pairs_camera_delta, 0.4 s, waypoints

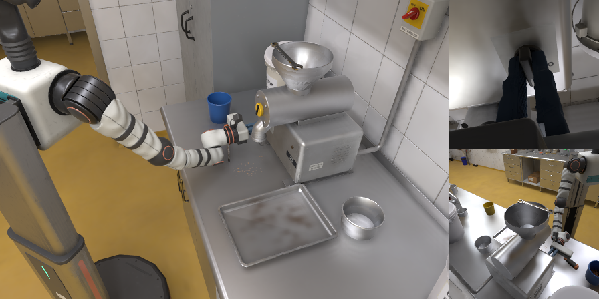R 149 -87 1315, 95 -26 18, -30 -58 75, 10. Camera 1787, -1 -75 -66

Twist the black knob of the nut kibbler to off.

position x=+1 y=-2 z=-2 rotation rx=-17.1 ry=+3.6 rz=-3.7 grip=-10
